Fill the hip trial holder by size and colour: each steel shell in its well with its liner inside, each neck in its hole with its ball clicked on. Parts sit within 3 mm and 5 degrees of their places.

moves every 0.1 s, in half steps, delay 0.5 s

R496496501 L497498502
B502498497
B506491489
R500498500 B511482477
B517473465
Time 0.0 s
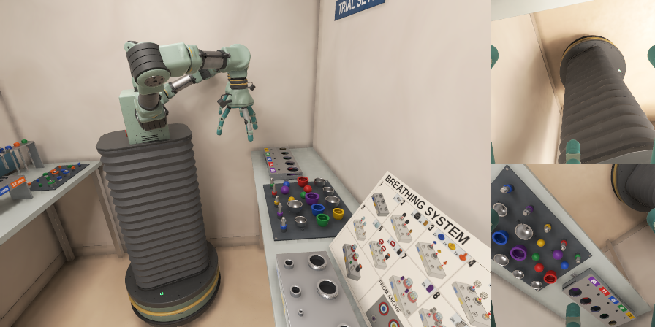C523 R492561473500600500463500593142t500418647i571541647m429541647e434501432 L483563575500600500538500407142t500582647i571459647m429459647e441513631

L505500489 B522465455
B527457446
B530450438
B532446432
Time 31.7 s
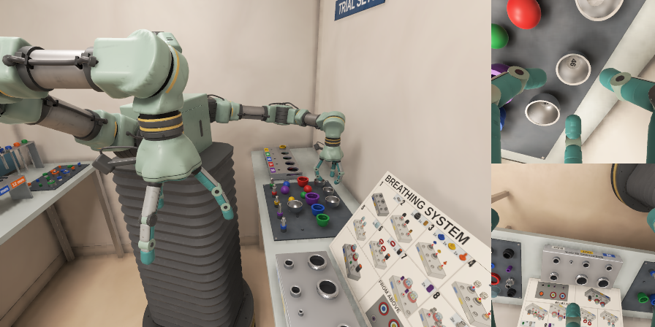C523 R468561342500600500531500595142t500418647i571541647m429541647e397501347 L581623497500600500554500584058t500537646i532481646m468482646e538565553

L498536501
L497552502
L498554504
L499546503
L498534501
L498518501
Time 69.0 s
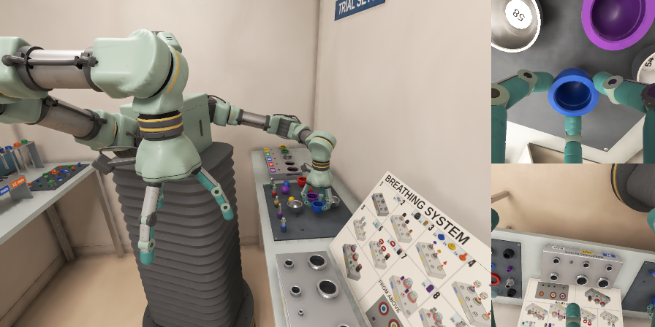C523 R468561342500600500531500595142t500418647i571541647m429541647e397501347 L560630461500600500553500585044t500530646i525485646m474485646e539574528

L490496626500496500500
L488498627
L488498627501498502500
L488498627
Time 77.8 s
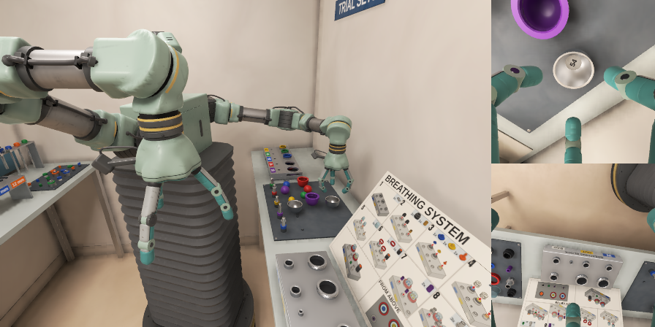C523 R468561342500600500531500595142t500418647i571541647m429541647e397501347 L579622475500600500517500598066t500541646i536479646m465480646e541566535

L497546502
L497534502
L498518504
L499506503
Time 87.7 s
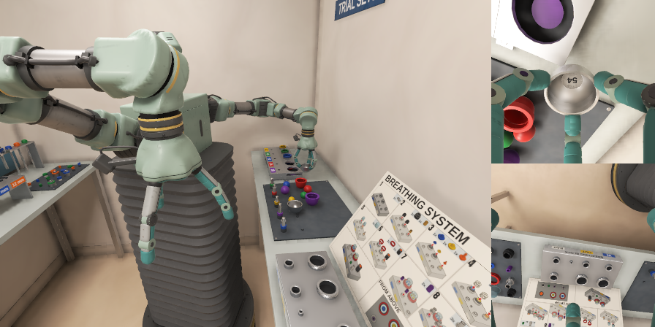C523 R468561342500600500531500595142t500418647i571541647m429541647e398501347 L566625543500600500554500584048t500531646i529484646m472484646e514562591

L476504546
L487500524
hold
L498498501502498499500
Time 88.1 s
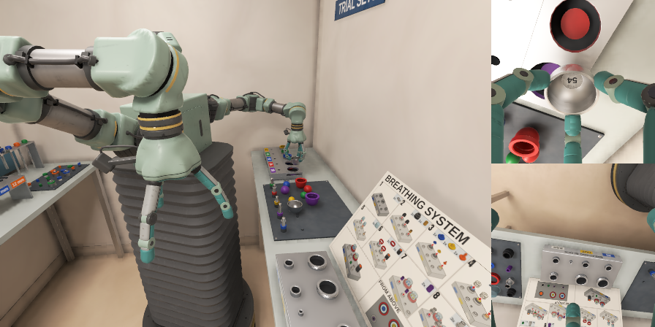C523 R468561342500600500531500595142t500418647i571541647m429541647e398501347 L556624563500600500552500585048t500531646i529484646m472484646e499556604

hold
hold
hold
L498510501
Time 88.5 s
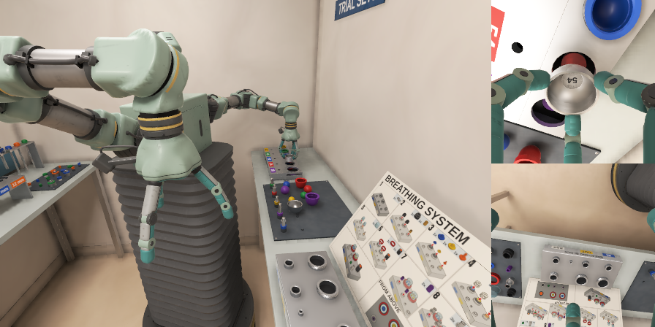C523 R468561342500600500531500595142t500418647i571541647m429541647e398501347 L552625573500600500552501585048t500531646i529484646m472484646e492553608

L499524503
L499534503
L498532501
L498526501
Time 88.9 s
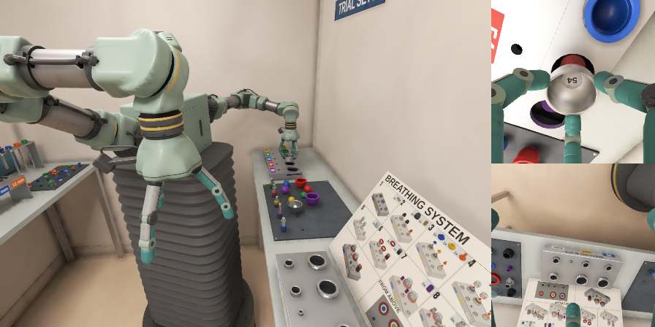C523 R468561342500600500531500595142t500418647i571541647m429541647e398501347 L552625573500600500551500586048t500531646i529484646m472484646e491553608

L497518499
hold
hold
hold
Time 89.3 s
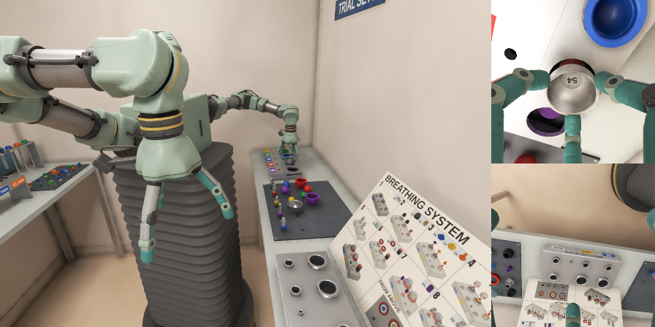C523 R468561342500600500531500595142t500418647i571541647m429541647e398501347 L552630573500600500551500586048t500531646i529484646m472484646e492554608

L500498500t500490497i487507496m513508495
L500498500500498500500t500497499i496502499m505503499
Lt500501500i501500500m499500500
L497496499500496500500t500502500i502499500m498499500
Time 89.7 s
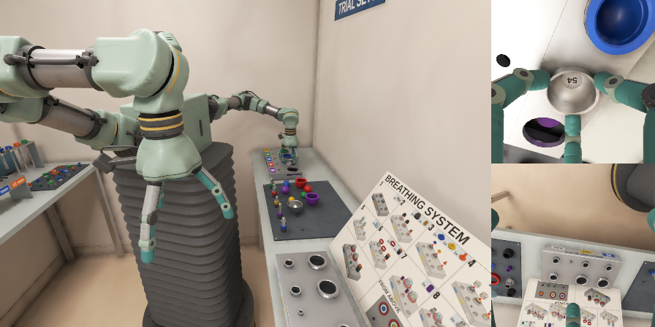C523 R468561342500600500531500595142t500418647i571541647m429541647e398501347 L552633573500600500551500586048t500531646i529484646m472484646e493555607

L497498499500496500500t500503500i502498500m497498500
L496494498500494500500t500504500i503498500m496498500
L496476498500492500500t500507500i505497500m494497500
L498456490500488500500i504498500
L500444461499482498500
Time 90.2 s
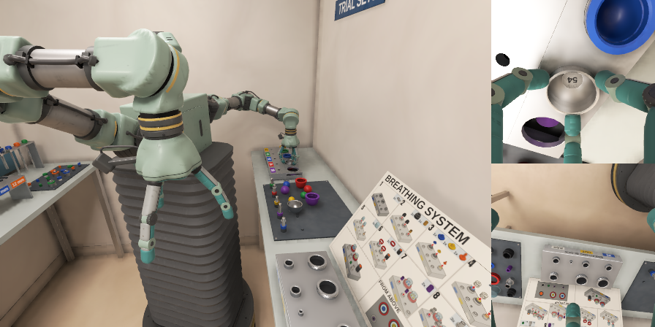C523 R468561342500600500531500595142t500418647i571541647m429541647e398501347 L552633573500600500550500586051t500533647i530483646m471483647e493555607

L502446428500476500500
L504458400500472500500
L506474389500470500500
L507488383500470500500e571524451
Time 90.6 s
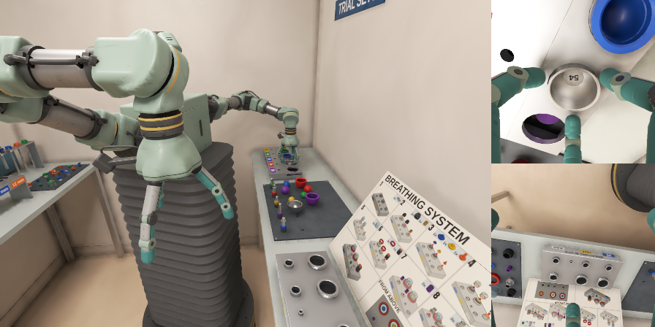C523 R468561342500600500531500595142t500418647i571541647m429541647e398501347 L552631573500600500547500588062t500539647i534480647m467480647e493555607

L507496383500472500500
L507498383500472500500
L505498385500472500500
L505496387500472500500
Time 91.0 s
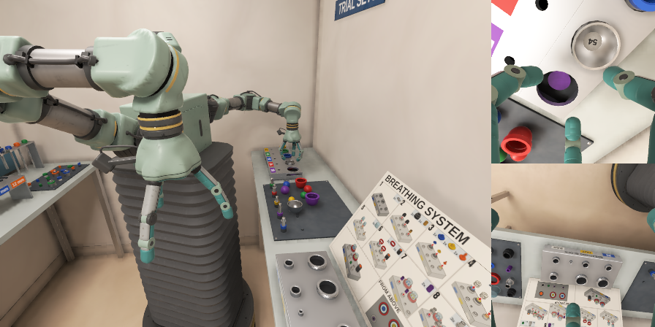C523 R468561342500600500531500595142t500418647i571541647m429541647e398501347 L552623560500600500533500594066t500541647i535480646m465479647e497556605

L503496396500474500500
L502498416498478501500
L503498437497482499500
L502498464
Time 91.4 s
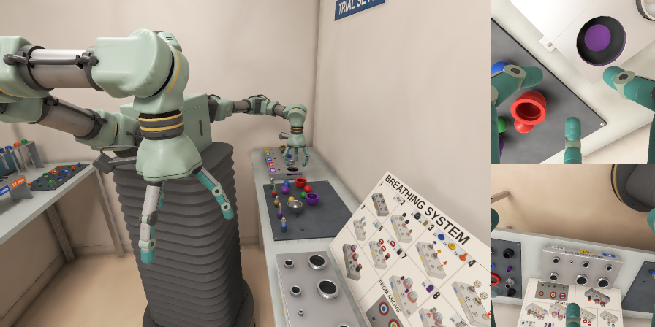C523 R468561342500600500531500595142t500418647i571541647m429541647e398501347 L554622539500600500515500599066t500541647i535480646m465479647e509560596

hold
L497498499500500500500
hold
hold
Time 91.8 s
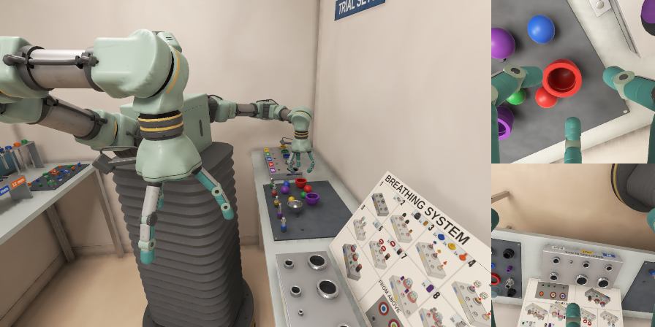C523 R468561342500600500531500595142t500418647i571541647m429541647e398501347 L555622520500600500499500600066t500541647i535480646m465479647e521565583

L498516501
L500536500
L498552501
L500552500
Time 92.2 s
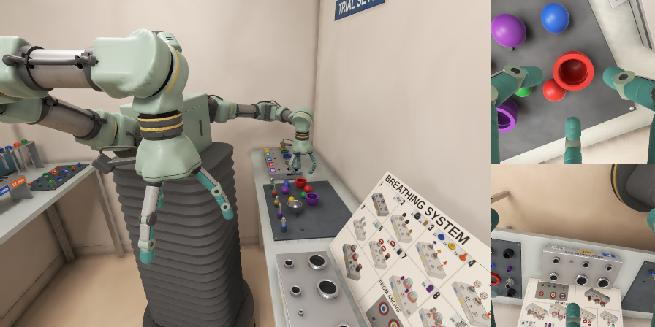C523 R468561342500600500531500595142t500418647i571541647m429541647e398501347 L555622517500600500496500600066t500541647i535480646m465479647e523566580

L498544501
L498534501
L498518501
hold
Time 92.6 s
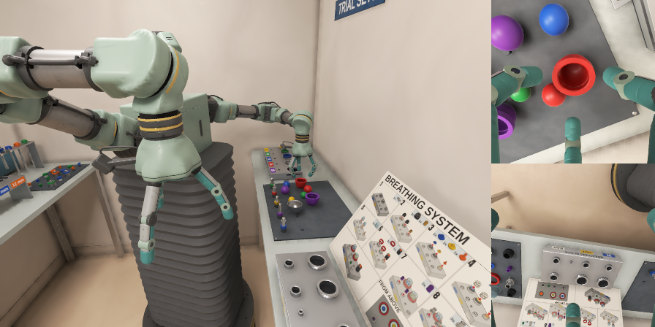C523 R468561342500600500531500595142t500418647i571541647m429541647e398501347 L555626517500600500497500600066t500541647i535480646m465479647e523568580

hold
hold
Lt500495500i496502500m504503500
hold
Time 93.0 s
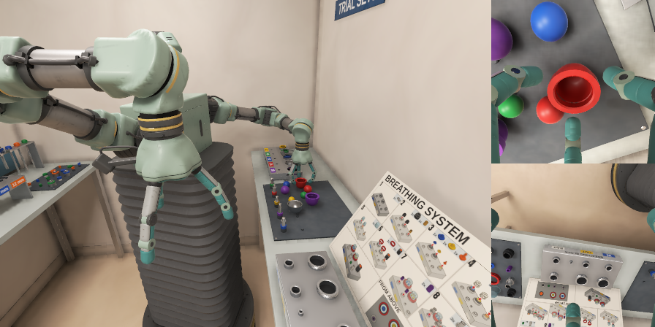C523 R468561342500600500531500595142t500418647i571541647m429541647e398501347 L555634517500600500497500600066t500541647i535480646m465479647e522572579

Lt500495500i496502500m504502500
Lt500495500i496503500m504502500
Lt500495500i496503500m504502500
Lt500495500i496502500m504502500
Lt500498500i496502500m504502500
Lt500497499i496502499m504502499
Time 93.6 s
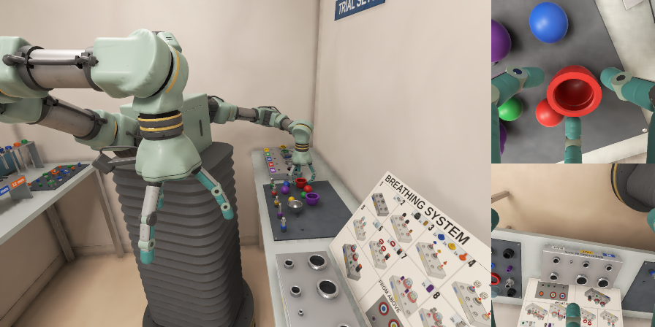C523 R468561342500600500531500595142t500418647i571541647m429541647e398501347 L555634517500600500497500600060t500537647i533481647m467481647e522573579

Lt500492497i490506496m510506496
Lt500487495i484509493m516510493
L498490501500502500500t500486495i483510493m517510493
L498474501500506500500i484509494
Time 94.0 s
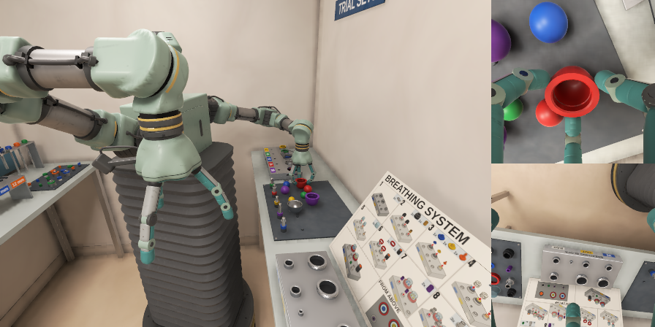C523 R468561342500600500531500595142t500418647i571541647m429541647e398501347 L555634517500600500497500600050t500532647i529483647m471483647e522573579

L497452514500510500500
L496436532500516500500m516510494
L493436561500522500500t500487496
L491448592500526500500
L490468616500530500500
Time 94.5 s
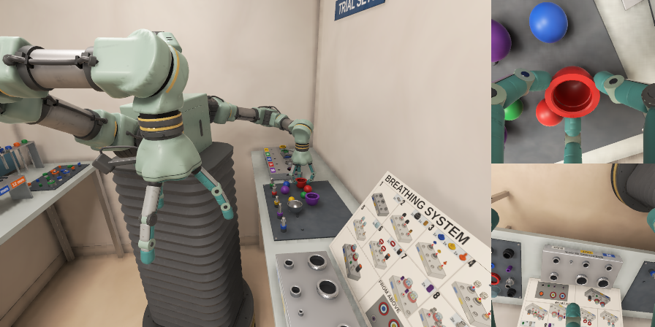C523 R468561342500600500531500595142t500418647i571541647m429541647e398501347 L556634517500600500497500600047t500531646i527484646m472484646e522573579

L489482629500530500500
L489494632500530500500
L489498632500530500500
L491498628500530500500
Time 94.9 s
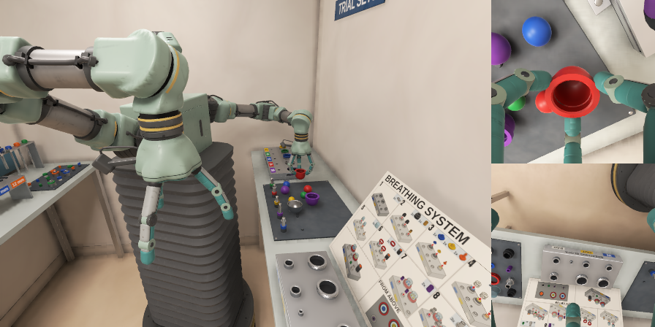C523 R468561342500600500531500595142t500418647i571541647m429541647e398501347 L555624524500600500508500600047t500531646i527484646m472483646e520566584

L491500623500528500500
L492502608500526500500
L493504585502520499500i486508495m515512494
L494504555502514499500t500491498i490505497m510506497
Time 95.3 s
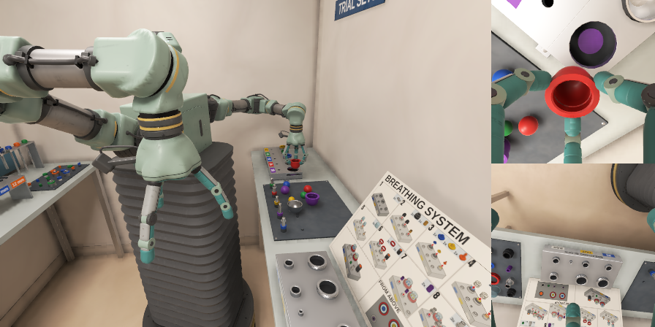C523 R468561342500600500531500595142t500418647i571541647m429541647e398501347 L553621547500600500527500596047t500531646i527484646m472483646e507559597

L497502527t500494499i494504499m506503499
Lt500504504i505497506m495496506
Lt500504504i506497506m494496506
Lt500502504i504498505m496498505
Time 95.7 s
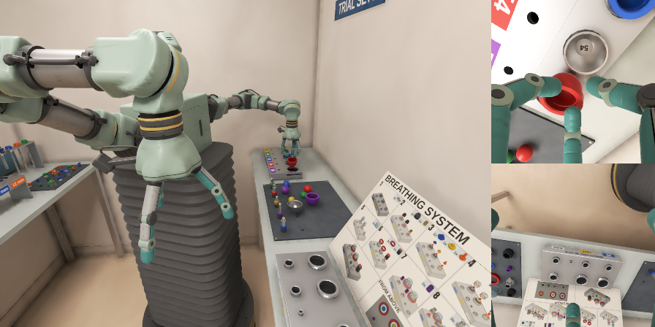C523 R468561342500600500531500595142t500418647i571541647m429541647e398501347 L552621568500600499543501590022t500520643i516491642m484491642e494554607

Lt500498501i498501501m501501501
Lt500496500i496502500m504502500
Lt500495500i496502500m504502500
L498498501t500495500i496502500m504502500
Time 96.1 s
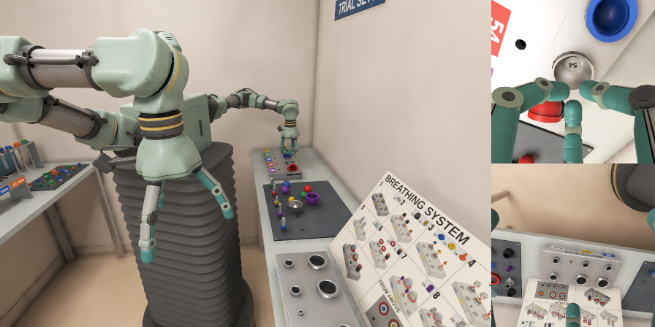C523 R468561342500600500531500595142t500418647i571541647m429541647e398501347 L552622573500600500547500588016t500517644i513493644m487492644e491552608

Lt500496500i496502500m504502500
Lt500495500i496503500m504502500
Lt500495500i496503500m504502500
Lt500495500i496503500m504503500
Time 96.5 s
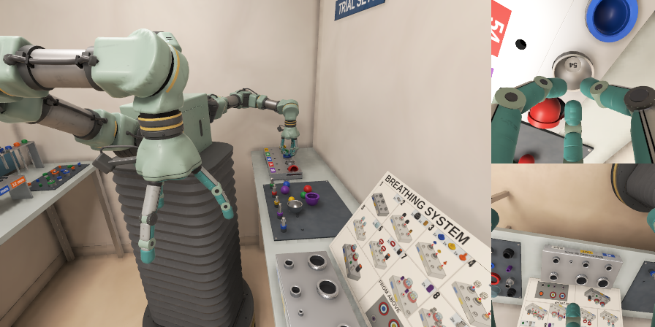C523 R468561342500600500531500595142t500418647i571541647m429541647e398501347 L552622573500600500547500588015t500516646i513493646m486492646e491552608

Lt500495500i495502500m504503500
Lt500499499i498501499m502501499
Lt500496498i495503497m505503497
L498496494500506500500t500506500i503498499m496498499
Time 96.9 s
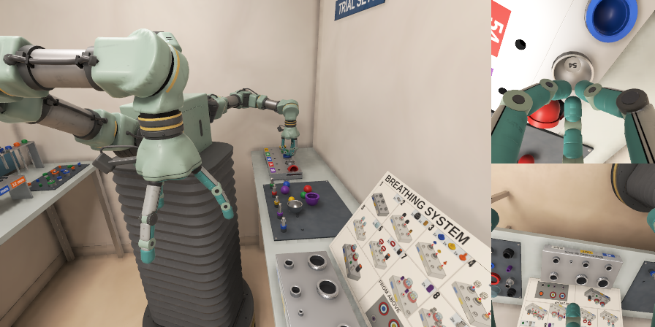C523 R468561342500600500531500595142t500418647i571541647m429541647e398501347 L552622573500600500547500588005t500510647i509495647m491494647e491553608

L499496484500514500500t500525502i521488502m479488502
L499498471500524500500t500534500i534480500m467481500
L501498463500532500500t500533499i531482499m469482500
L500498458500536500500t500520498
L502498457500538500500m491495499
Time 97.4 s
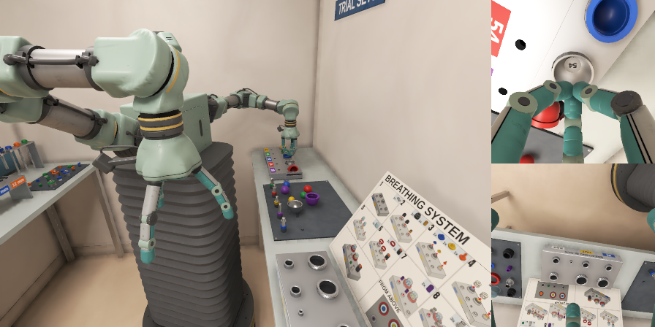C523 R468561342500600500531500595142t500418647i571541647m429541647e398501347 L552622573500600500547500588000t500508647i507496647m493496647e491552608

L500498458500536500500
L500498461500534500500
L499498467499528498500
L500498476500522500500
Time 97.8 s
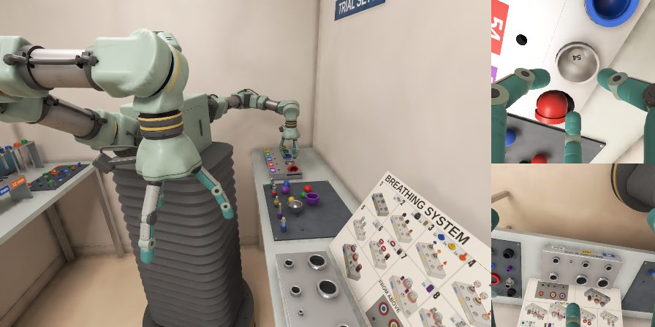C523 R468561342500600500531500595142t500418647i571541647m429541647e398501347 L552622569500600500558500582063t500540648i534480648m466480648e493554607

L500498486500512500500
hold
hold
hold
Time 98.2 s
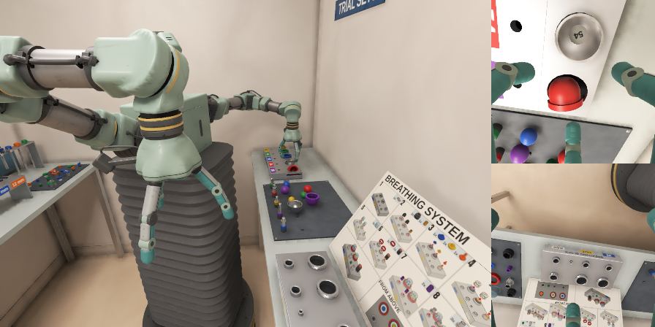C523 R468561342500600500531500595142t500418647i571541647m429541647e398501347 L552622561500600500575500566083t500549647i542476647m457475647e497555605

L497512502
L495526503
L493538505
L495540503
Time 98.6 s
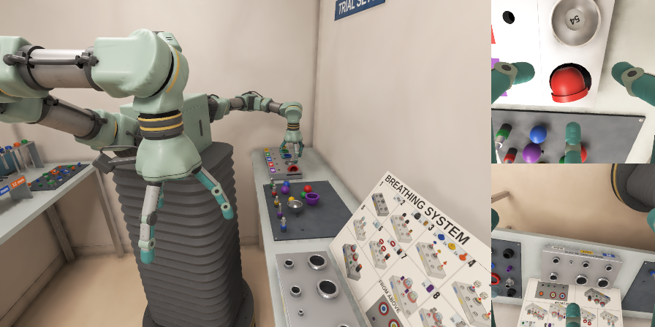C523 R468561342500600500531500595142t500418647i571541647m429541647e398501347 L553622558500600500581500559083t500549647i542475647m457475647e499556604

L497534502
L498524501
L498512501
L497504499
hold
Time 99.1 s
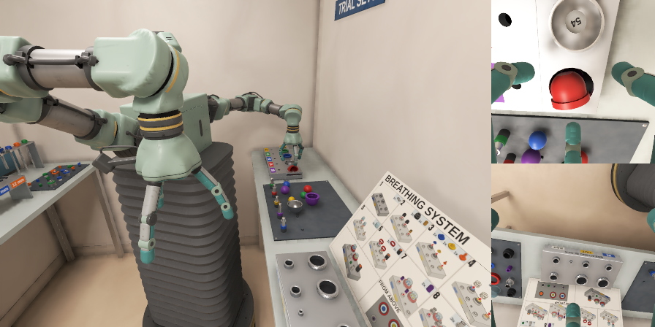C523 R468561342500600500531500595142t500418647i571541647m429541647e398501347 L552626558500600500581500559083t500549647i542475647m457475647e499557604

L497498499
hold
hold
L496496505
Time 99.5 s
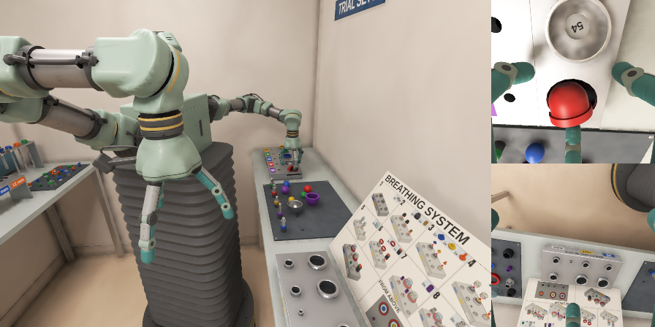C523 R468561342500600500531500595142t500418647i571541647m429541647e398501347 L552632559500600500581500559083t500549647i542475647m457475647e499559603

L495496511
L495496513
L495496513
L496494512
L496492512
L497492514
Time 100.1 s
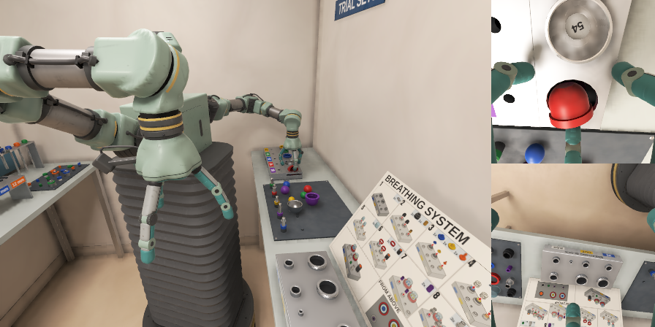C523 R468561342500600500531500595142t500418647i571541647m429541647e398501347 L552632559500600500581500559083t500549647i542475647m457475647e499559603

L497492514
L497492514
L496492512
L496494512
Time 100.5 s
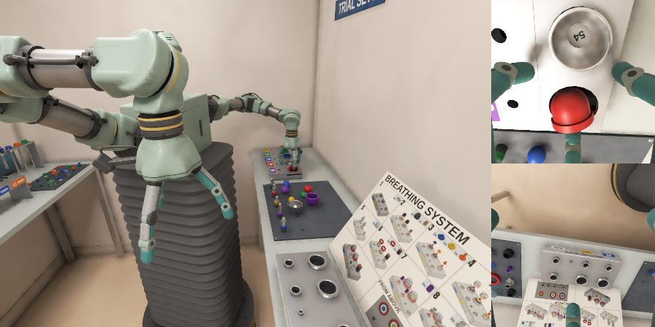C523 R468561342500600500531500595142t500418647i571541647m429541647e398501347 L551632561500600500581500559083t500549647i542475647m457475647e497558605

L495494513
L495494513
L494494512
L494496512
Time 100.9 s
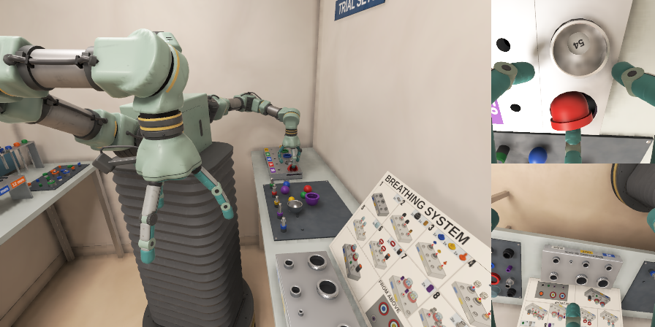C523 R468561342500600500531500595142t500418647i571541647m429541647e398501347 L551631563500600500581500559083t500549647i542475647m457475647e496557605

L493498515
L493498515
L495498513
L496498508
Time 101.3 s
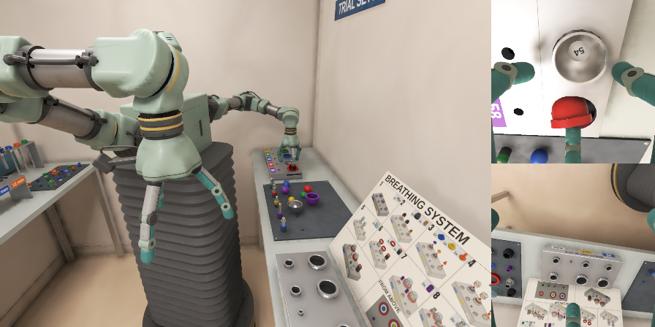C523 R468561342500600500531500595142t500418647i571541647m429541647e398501347 L551630566500600500581500559083t500549647i542475647m457475647e494556606

hold
hold
L498498501
hold
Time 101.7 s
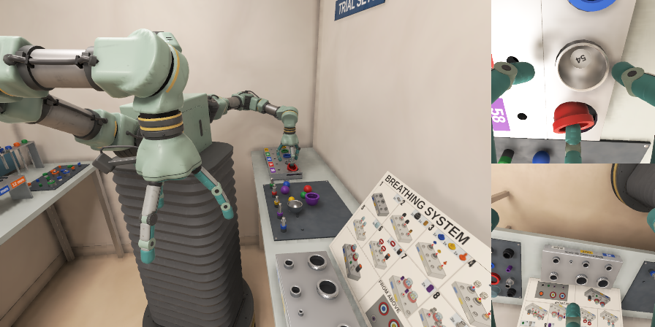C523 R468561342500600500531500595142t500418647i571541647m429541647e398501347 L550630568500600500581500559083t500549647i542475647m457475647e493555607

hold
L497498502
L493500505
L490502507
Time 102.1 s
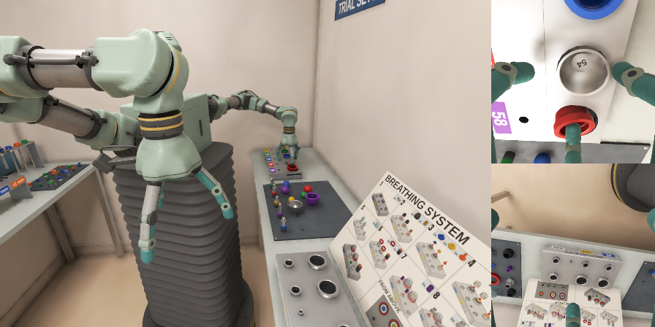C523 R468561342500600500531500595142t500418647i571541647m429541647e398501347 L549630569500600500581500559083t500549647i542475647m457475647e492555608

L488502508
L488502508
hold
hold
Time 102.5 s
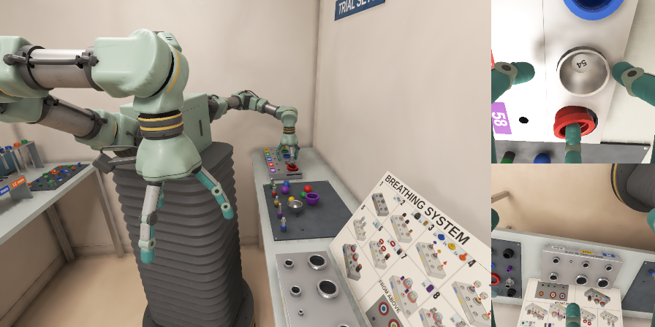C523 R468561342500600500531500595142t500418647i571541647m429541647e398501347 L549630569500600500581500559083t500549647i542475647m457475647e492555608

hold
L498478494500494500500t500497500i497502500m503502500
L501460484500484500500t500495500i496503500m504502500
L507456454500474500500t500495500i496503500m504502500
